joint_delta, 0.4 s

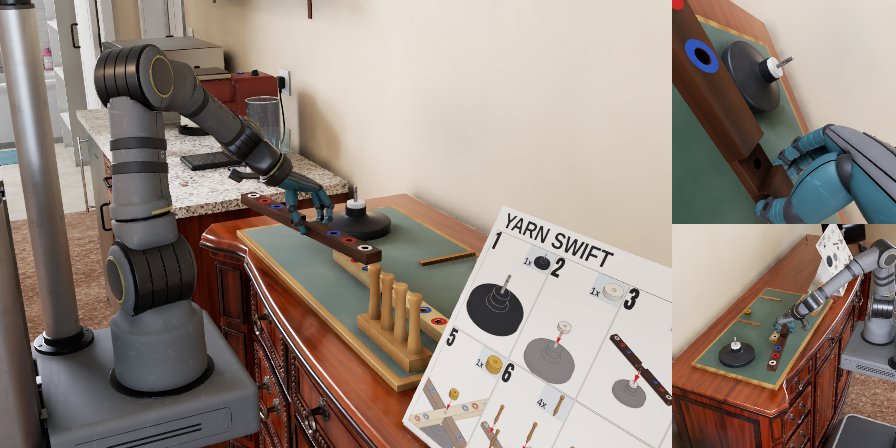R joints -101 10 -54 118 -46 39 65, 402 245 88, 13 -26 -96, 98 21 7, 28, tips 13 18 105, 20 58 105, 4 59 105. Torso joints 592. Base. Camera -109 -1013 565, 38 86 -33, 91 -41 -2

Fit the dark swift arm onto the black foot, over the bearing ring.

R805621693263793400039485t504534486i496476491m500487496 B500500500
